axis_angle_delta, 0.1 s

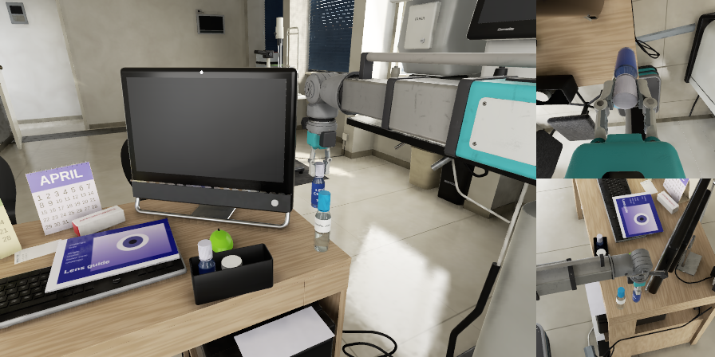R 736 -7 187, 0 1 -100, -11 -99 -1, 24. Camera 134 418 465, 84 -40 -38, -43 -90 -1

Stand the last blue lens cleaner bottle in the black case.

position: -0.2 0.5 -0.1; gripper: 1.3
